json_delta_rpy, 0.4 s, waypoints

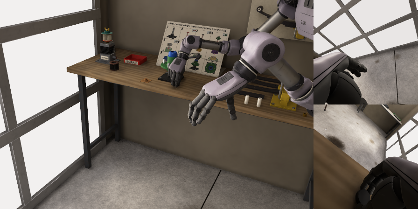R 530 -395 15, 6 -4 -100, 58 82 0, 26, tips 15 28 124, 22 69 125, 5 68 125, -11 40 63, -27 38 57. L 593 425 255, 0 0 -100, -100 0 0, 96, tips 15 12 123, 26 -105 124, 5 -106 125, -16 -106 122, -40 -102 103. Base. Camera 845 1126 644, -12 -89 -44, -99 11 4

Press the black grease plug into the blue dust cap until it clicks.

{"right": {"position": {"x": 0.4, "y": -5.1, "z": 54.5}, "rotation": {"roll": -0.1, "pitch": 0.0, "yaw": 0.8}, "grip": 0.11, "thumb": {"thumb_x": 1.0, "thumb_y": 9.5, "thumb_z": -2.1}, "index": {"index_x": -0.1, "index_y": -6.9, "index_z": -1.3}, "middle": {"middle_x": 0.0, "middle_y": -7.1, "middle_z": -2.0}, "ring": {"ring_x": -0.1, "ring_y": 1.2, "ring_z": -4.9}, "little": {"little_x": 0.0, "little_y": 0.0, "little_z": -2.8}}, "left": {"position": {"x": -0.4, "y": 0.1, "z": 0.1}}, "base": {"forward": 0.1, "left": 0.1, "turn_left": 0.0}}
